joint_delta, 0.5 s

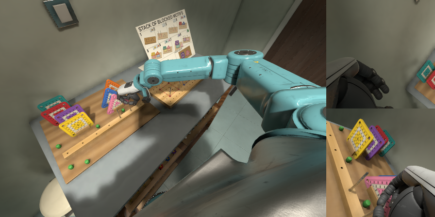R joints 78 44 -84 101 60 -42 19, 552 -114 74, 8 8 -99, 71 69 11, 0, tips 18 37 106, 19 53 108, 7 44 68. L joints 88 41 -29 99 55 -115 30, 548 301 382, 0 0 -100, -100 0 0, 23, tips 15 -28 124, 24 -65 125, 6 -65 125. Torso joints 259. Base. Head -33 52. Camera 150 -41 526, 51 -34 -79, -55 -83 0

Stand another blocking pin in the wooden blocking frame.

R553517529536558439494500t500503499i500497499m500500498 L500500500500500500500501t500501500i500500500m500500500 B500500500
